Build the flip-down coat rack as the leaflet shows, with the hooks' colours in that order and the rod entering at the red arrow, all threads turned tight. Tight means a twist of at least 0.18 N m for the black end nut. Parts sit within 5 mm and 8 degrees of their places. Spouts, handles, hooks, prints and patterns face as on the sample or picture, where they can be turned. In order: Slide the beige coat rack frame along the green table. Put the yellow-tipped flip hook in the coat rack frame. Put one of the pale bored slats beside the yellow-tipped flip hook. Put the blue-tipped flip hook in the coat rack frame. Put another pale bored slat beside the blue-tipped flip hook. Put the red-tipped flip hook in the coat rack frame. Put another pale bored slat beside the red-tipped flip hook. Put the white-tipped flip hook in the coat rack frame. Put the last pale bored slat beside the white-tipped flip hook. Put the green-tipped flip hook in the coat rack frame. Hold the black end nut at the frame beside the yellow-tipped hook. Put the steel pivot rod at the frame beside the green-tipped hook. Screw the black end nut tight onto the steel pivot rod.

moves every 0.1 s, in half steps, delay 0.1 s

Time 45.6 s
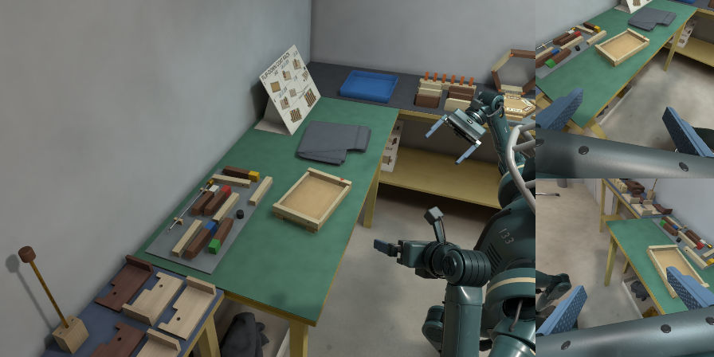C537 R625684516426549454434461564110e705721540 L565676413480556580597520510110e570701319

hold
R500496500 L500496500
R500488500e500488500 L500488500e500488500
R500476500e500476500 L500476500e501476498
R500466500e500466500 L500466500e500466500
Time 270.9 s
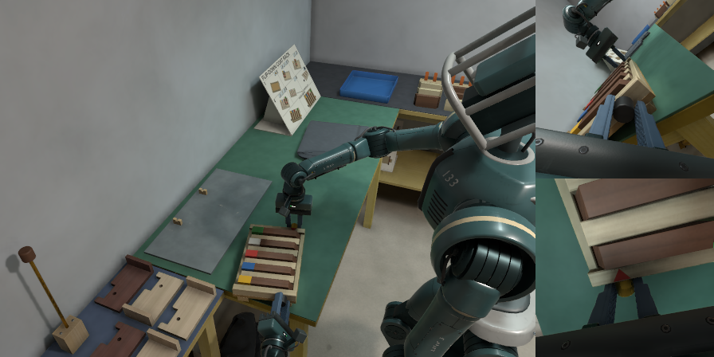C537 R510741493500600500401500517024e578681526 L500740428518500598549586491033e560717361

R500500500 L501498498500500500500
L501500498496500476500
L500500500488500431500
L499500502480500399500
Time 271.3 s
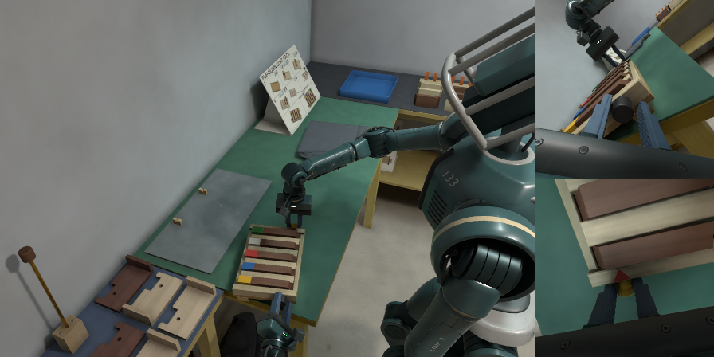C537 R510741493499600500401499517024e578681526 L500740428518500598561578488036e560717361

L500500500478500389500e497498497
L500500500478500389500
L500500500478500389500
L498500499478500389500
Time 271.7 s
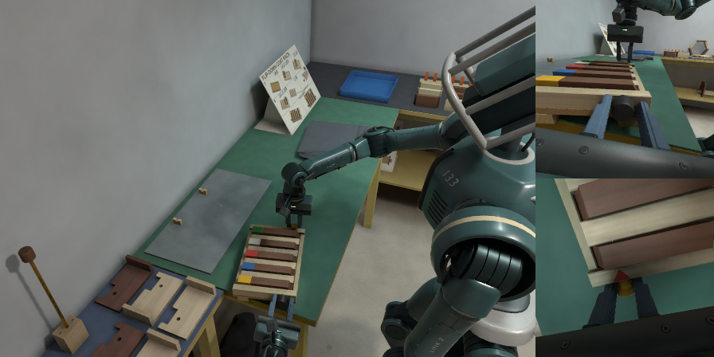C537 R510741493499600500401499517024e578680526 L500740428519501598598506481036e559717359

L500500500478500389500e498498495
L500498500478500389500
L500500500478500389500
L500500500478498389500
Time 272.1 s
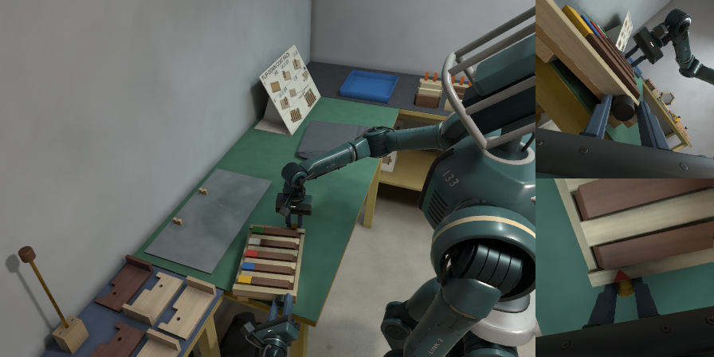C537 R510741493499600500401499517024e578681526 L500740428520500598569429486036e558716358

L500500500478498389500
L500500500478500389500e498498495
L498500499478500389500
L500500500478500389500
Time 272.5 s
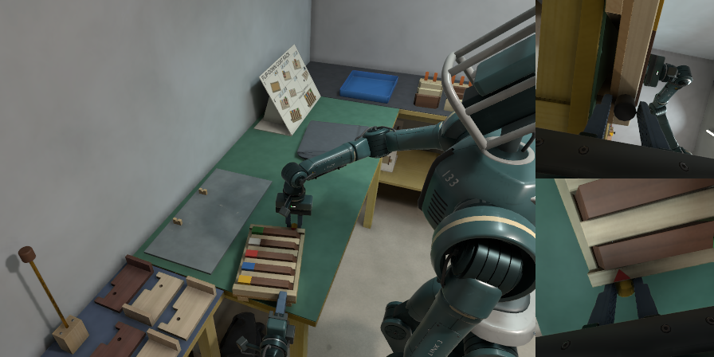C537 R510741493499600500401499517024e578681526 L500740428519500598494400501036e558715355

L500500500478500389500
L500500500479500387500
L498500499478498389500e497496492
L500500500478500389500
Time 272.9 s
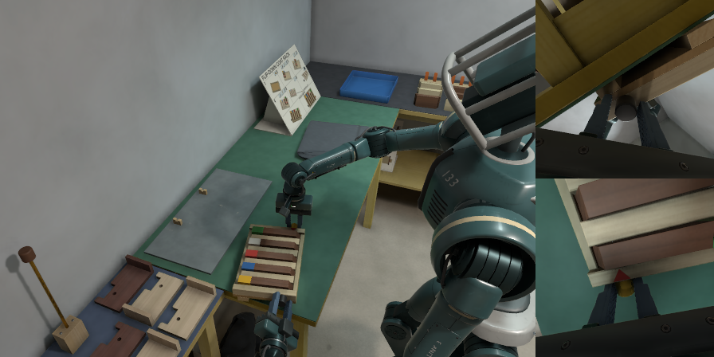C537 R510741493499600500401499517024e578681526 L500740428519500598422439515036e556714353

L502500501480500390500
L498500499480500390500
L498498499478500389500
L500498500478500389500e496496489
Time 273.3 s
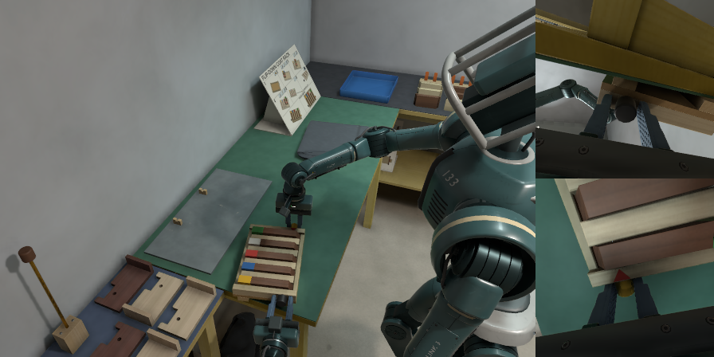C537 R510741493499600500401499517024e578680526 L500740428519499598404519518036e555713350

L500500500478500389500
L500500500479500387500
L500500500479500387500
L500500500478500389500
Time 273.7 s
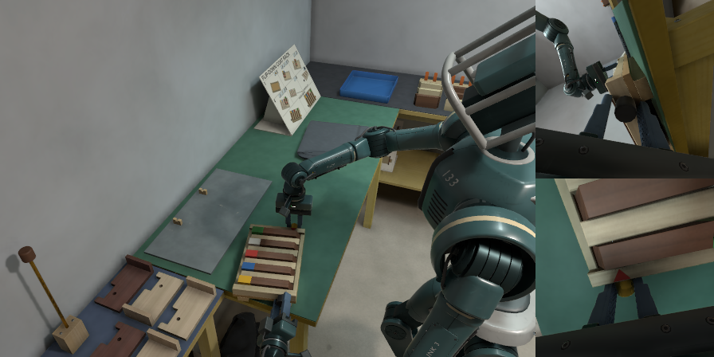C537 R510741493499600500401499517024e578680526 L500740428518500598451587509036e554711348

L500500500478500389500e492492490
L500500500484500414500
L500500500493500457500
hold
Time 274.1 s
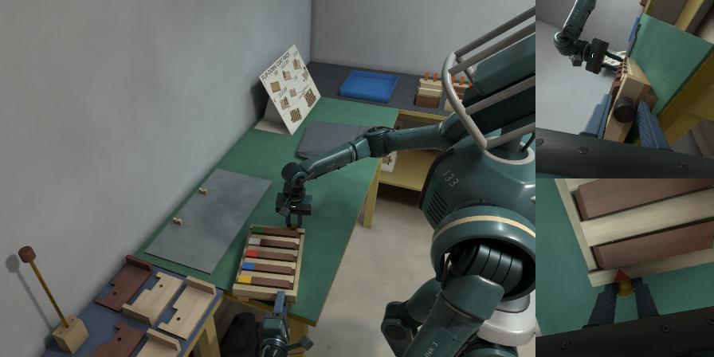C537 R510741493499600500401499517024e578680526 L500740428518500598518598497036e552710345

hold
hold
L500500500509500548465
L500500500517500593500
L502500501520500610500
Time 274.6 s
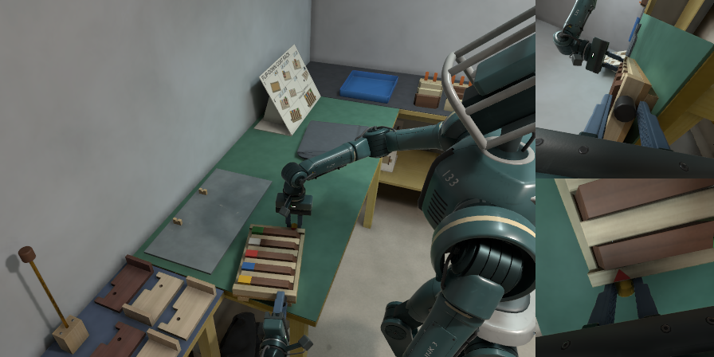C537 R510741493499600500401499517024e578680526 L499740428518500598506600499034e552710345

L501500503522500611500
L502500501522500611500e511512518
L502500501522500611500
L502500501522500611500
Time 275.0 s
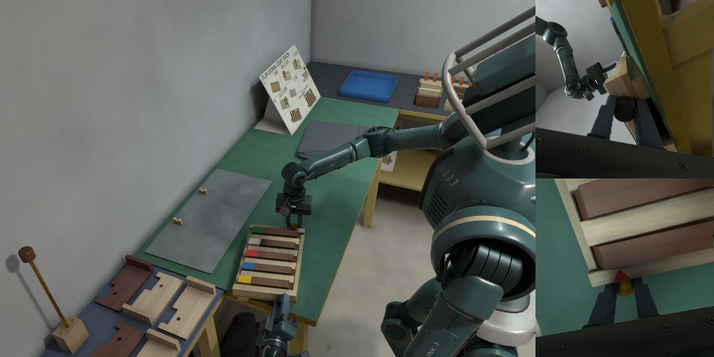C537 R510741493499600500401499517024e579680526 L499740428518500598431571513026e554712348

L502500501522502611500
L502500501522502611500
L502500501522500611500e508510517
L502500501522500611500
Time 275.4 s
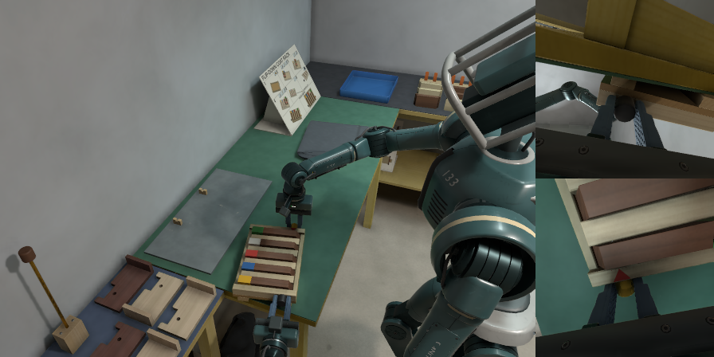C537 R510741493499600500401499517024e579680526 L499740428518500598402494518026e556713351

L502500501521502613500
L502500501521502613500
L502500501522502611500
L502500501522502611500
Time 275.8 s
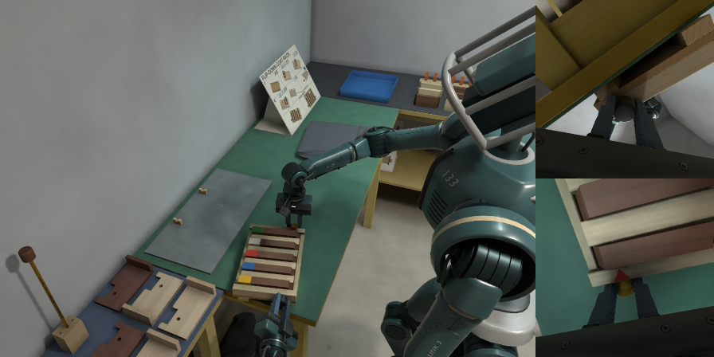C537 R510741493499600500401499517024e578681526 L499740428519500598440421511026e557714354

L502500501522502611500e506506516
L503500499520500610500
L503500499522500611500
L502500501522502611500
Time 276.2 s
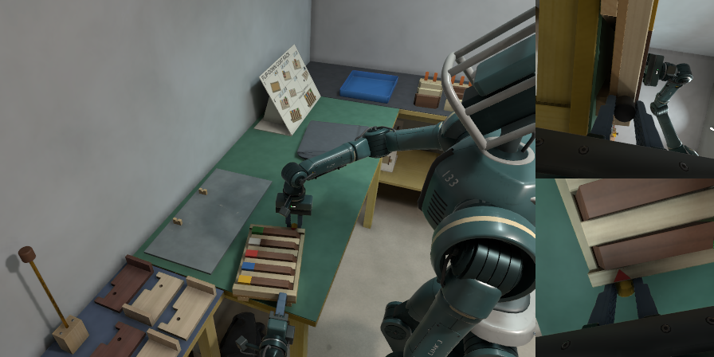C537 R510741493499600500401499517024e578681526 L499740428519500598519402496026e558716356

L502500501521502613500
R500498500 L500500500500500500500
hold
hold
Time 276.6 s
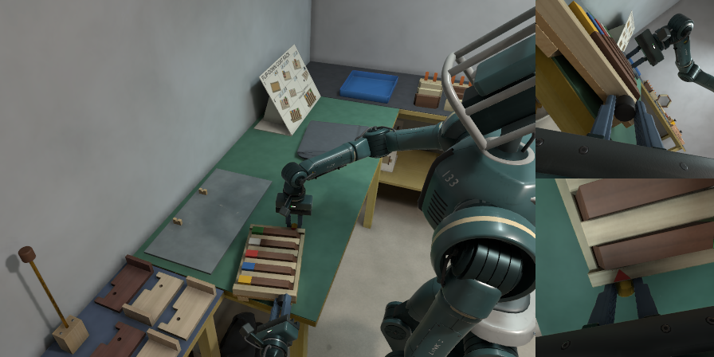C537 R510741493499600500401499517024e579681526 L500740428519500598564425488026e558716357

hold
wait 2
L500500500502500505500
L500500500503500512500
L500500500504500520500
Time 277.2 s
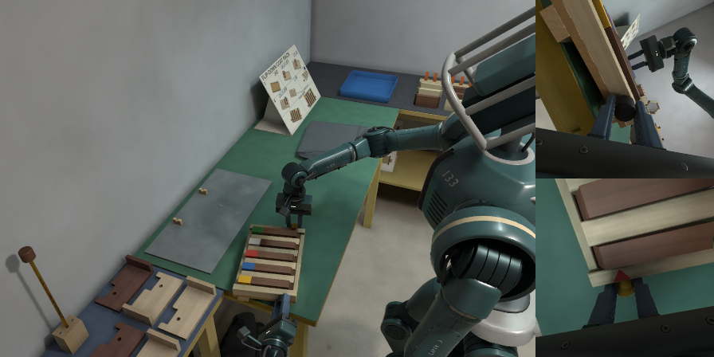C537 R510741493499600500401499517024e579681526 L500740428519500598558419489026e558716356

L500500500504500520500
L500500500502500514500
hold
hold
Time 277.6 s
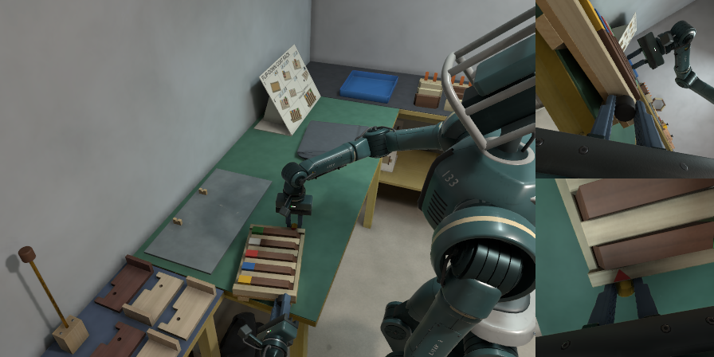C537 R510741493499600500401499517024e579681526 L500740428519500598565425488026e558716356

R500500500500500500522 L500500500500500504525
hold
L500500500501500503500
hold
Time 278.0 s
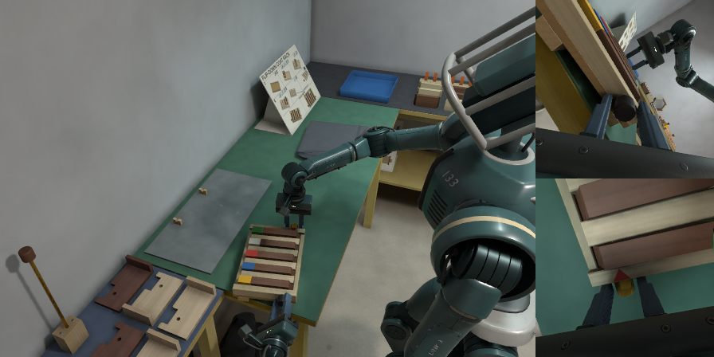C537 R510741493499600500401499517037e578681526 L500740428519501598566426488040e558716356

hold
hold
R500500500 L499500497
R501490503 L498500490
R500476504 L495498478
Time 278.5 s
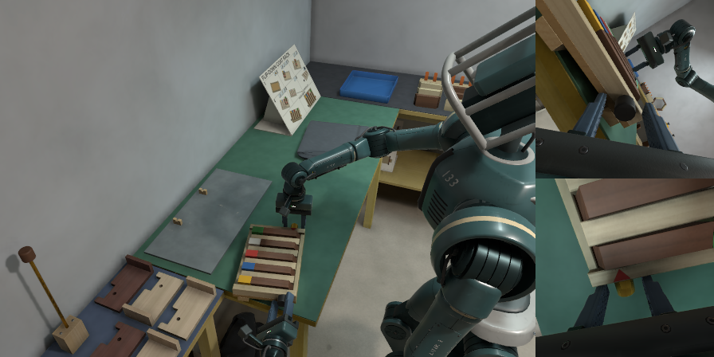C537 R510741493499600500401499517046e578681526 L499740428519500598567426487051e558716356

R501458507 L493496462
R501444512 L490490449
R502432519 L489468447e504494473
R505426522 L491448452
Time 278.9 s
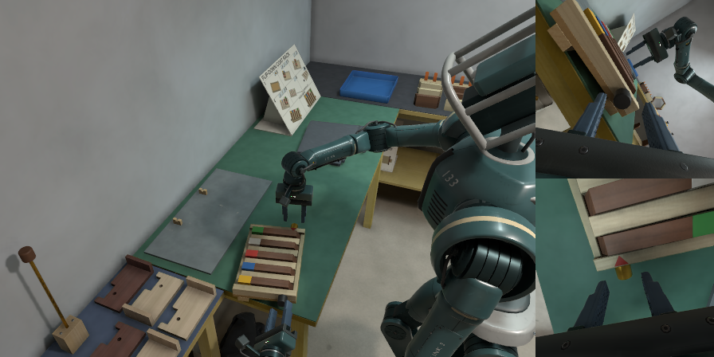C537 R510731495499600500401499517046e579677529 L498739419519500598566426487051e557715352

R505432522 L493444462
R502444519 L494450471
R501460512 L496464480
R502474510 L498476486
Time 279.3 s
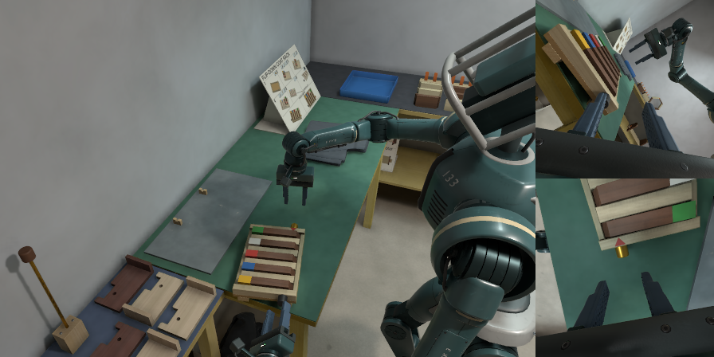C537 R511717500499600500401499517046e579671533 L496727411519501598566426488051e559713346

R502488505 L499488493
R499496502
hold
hold
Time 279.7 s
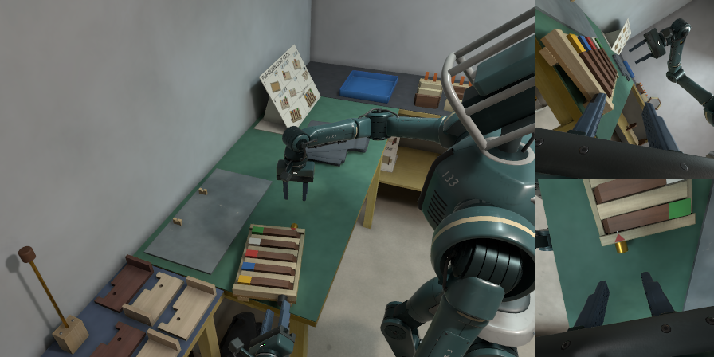C537 R511715501500600500401500517046e579669534 L496725410519500598566426488051e559713345

hold
hold
hold
hold
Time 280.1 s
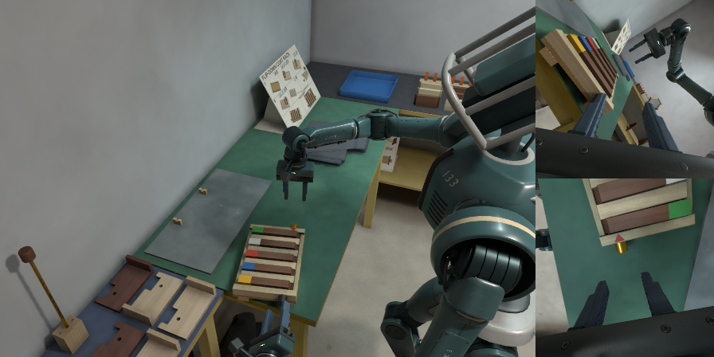C537 R511715501500600500401500517046e579669534 L496725410519500598566426487051e559713345

hold
hold
hold
hold
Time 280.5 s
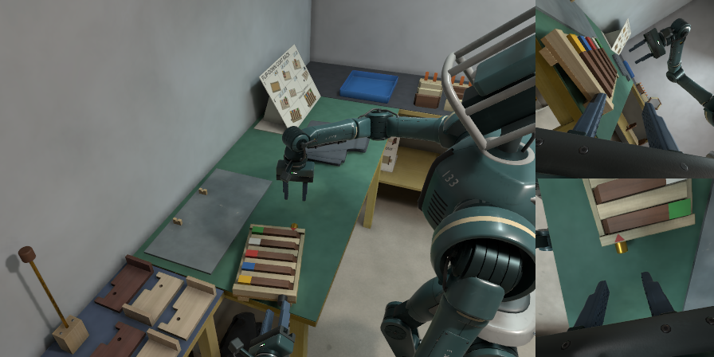C537 R511715501500600500401500517046e579669534 L496725410519500598566426487051e559713345

done
